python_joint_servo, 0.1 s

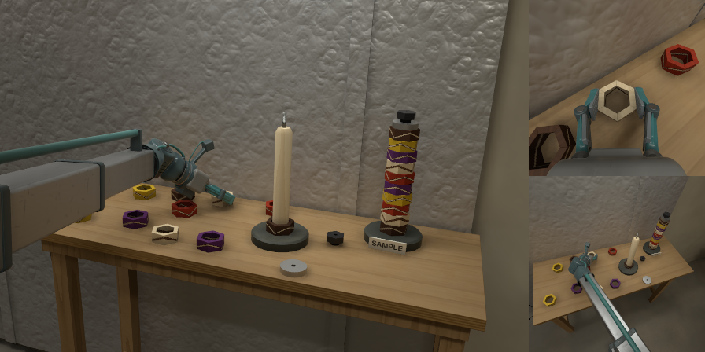R joints -13 81 251 264 -52 -49 -110, 1143 115 25, 69 -45 -57, -55 -84 0, 55. Torso joints 566. Camera -42 -410 506, 90 31 -31, 34 -94 3
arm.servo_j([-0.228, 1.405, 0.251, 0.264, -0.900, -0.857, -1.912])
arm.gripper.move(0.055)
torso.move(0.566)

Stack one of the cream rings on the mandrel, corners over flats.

arm.servo_j([-0.228, 1.452, 0.248, 0.260, -0.884, -0.918, -1.928])
arm.gripper.move(0.045)
